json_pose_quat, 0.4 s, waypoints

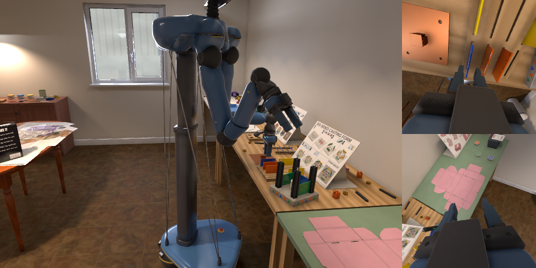R 463 -436 1257, 61 -35 -71, -50 -87 0, 60. L 357 149 905, 0 0 -100, 41 -91 0, 26. Base. Camera 428 -1400 1523, -29 90 -31, 95 31 1
{"right": {"position": [0.463, -0.436, 1.257], "rotation": [0.097, 0.893, -0.240, 0.368], "gripper": 0.060}, "left": {"position": [0.357, 0.149, 0.905], "rotation": [0.001, -0.977, -0.212, 0.001], "gripper": 0.026}, "base": [0.000, 0.000, 0.000]}

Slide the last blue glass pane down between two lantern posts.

{"left": {"position": [0.357, 0.150, 0.870]}}
